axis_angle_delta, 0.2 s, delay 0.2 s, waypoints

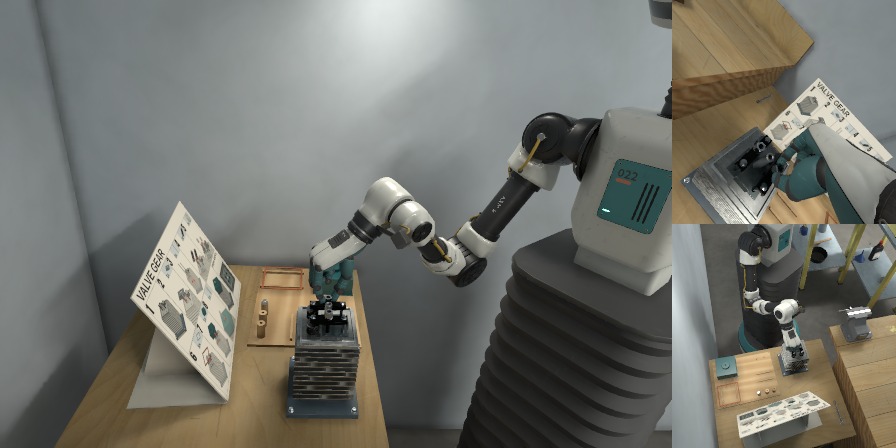R 451 -324 215, 2 -3 -100, 95 -30 3, 2, tips 16 34 124, 17 58 125, 7 45 69, -10 42 62, -22 41 56. Base. Camera 871 209 698, -56 -71 -43, -80 59 8

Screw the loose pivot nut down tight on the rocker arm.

position: 0.0 0.0 0.1; gripper: 0.8; thumb: 0.4 -0.4 0.0; index: -0.2 0.4 0.0; middle: 0.0 0.0 -0.1; little: 0.0 0.0 -0.1
base: 0.0 0.0 0.0
